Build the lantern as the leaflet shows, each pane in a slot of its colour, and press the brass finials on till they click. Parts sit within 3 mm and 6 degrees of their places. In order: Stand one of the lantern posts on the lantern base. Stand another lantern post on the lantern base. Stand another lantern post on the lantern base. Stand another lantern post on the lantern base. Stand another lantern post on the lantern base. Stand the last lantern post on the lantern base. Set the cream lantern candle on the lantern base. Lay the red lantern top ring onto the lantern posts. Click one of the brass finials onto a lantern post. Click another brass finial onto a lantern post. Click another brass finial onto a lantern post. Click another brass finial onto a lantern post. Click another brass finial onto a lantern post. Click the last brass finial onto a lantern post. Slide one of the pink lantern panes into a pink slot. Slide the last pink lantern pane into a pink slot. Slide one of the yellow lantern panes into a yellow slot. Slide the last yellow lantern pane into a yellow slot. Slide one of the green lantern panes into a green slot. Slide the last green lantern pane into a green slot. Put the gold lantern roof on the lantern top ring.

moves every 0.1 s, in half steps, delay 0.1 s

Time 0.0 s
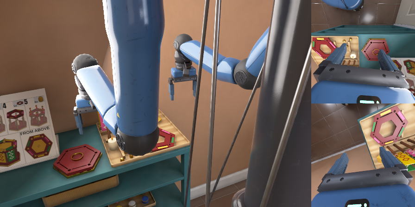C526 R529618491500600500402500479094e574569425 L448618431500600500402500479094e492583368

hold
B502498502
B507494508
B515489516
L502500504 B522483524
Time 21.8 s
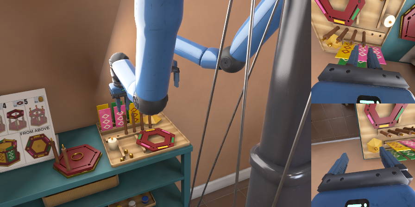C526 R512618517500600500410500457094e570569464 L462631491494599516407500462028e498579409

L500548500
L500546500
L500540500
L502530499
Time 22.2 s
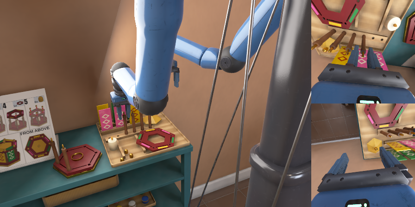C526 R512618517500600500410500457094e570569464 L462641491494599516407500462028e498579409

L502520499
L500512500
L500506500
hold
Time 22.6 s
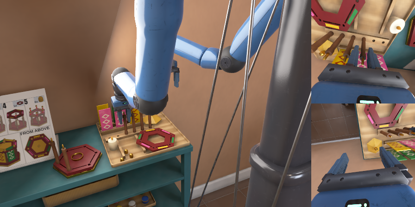C526 R512618517500600500410500457094e570569464 L462645491494599516407500462028e498579409

L500500500
L500500500500500500472
hold
hold
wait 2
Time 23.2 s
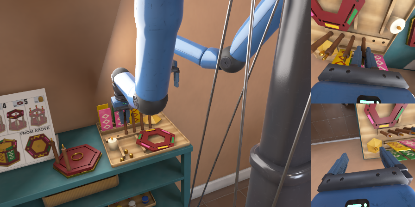C526 R512618517500600500410500457094e570569464 L462645491494599516407500462014e498579409

hold
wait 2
L500486500
L496472498
L476464486
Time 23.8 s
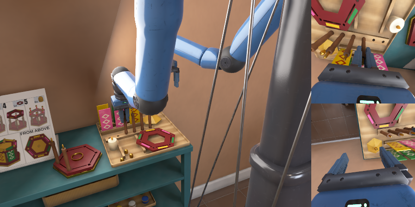C526 R512618517500600500410500457094e570569464 L462643491494599516407500462014e498579409

L453464474
L433474462
L418486456
L411496454
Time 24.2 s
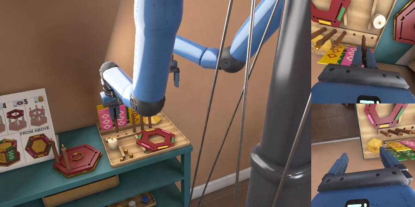C526 R512618517500600500410500457094e570569464 L450637485494599516407500462014e496579407

L411500454
L414502454
L414504454
L413504453
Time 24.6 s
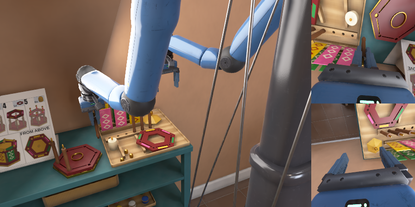C526 R512618517500600500410500457094e570569464 L431637475494599516407501462014e490578407

L411502454
L418504456
L426504460
L442502470
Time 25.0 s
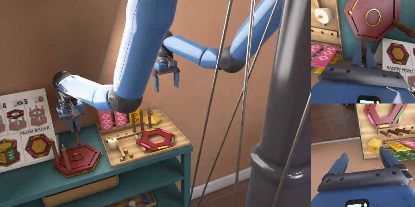C526 R512618517500600500410500457094e570569464 L412638465494599516407501462014e480576407

L457500478
L472500484
L481500490
L491500495
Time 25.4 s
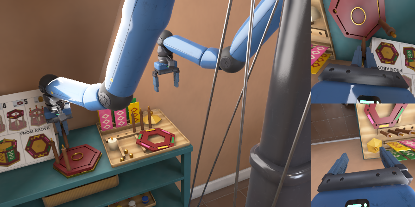C526 R512618517500600500410500457094e570569464 L403639460494599516407500462014e474573408

L495500497
hold
hold
L500500500
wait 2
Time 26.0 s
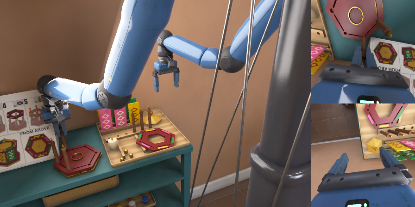C526 R512618517500600500410500457094e570569464 L402639460494599516407500462014e473573408

L500504500
L501510502
L501514502
L500516500
L500516500
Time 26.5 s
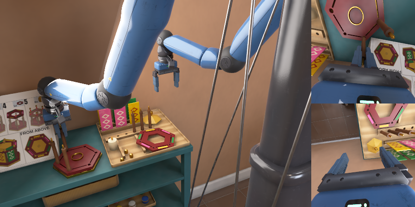C526 R512618517500600500410500457094e570569464 L402641460494599516407500462014e473572408

L502514499
hold
hold
L500502500500500500514
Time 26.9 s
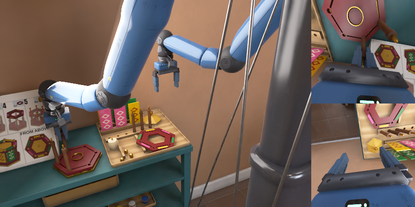C526 R512618517500600500410500457094e570569464 L402644460493599516407500462014e472572408

hold
hold
hold
L500496500
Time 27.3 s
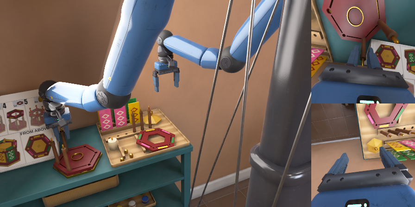C526 R512618517500600500410500457094e570569464 L402644460494599516407500462028e472572408

L502482499
L503462500
L508434504
L518416509
